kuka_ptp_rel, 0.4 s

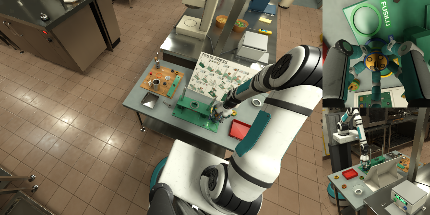R joints 0 40 117 0 23 -18, 509 3 64, 0 0 -100, 95 32 0, 43, tips 0 -30 146, 28 -9 147, 17 23 146, -17 24 146, -28 -9 146. Torso joints 722. Base. Camera 1 213 890, 43 19 -88, 41 -91 0

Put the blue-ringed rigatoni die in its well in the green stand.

PTP_REL {A1 0.35, A2 3.85, A3 -1.39, A4 1.12, A5 -2.21, A6 -1.38}
GRIP(27.8)
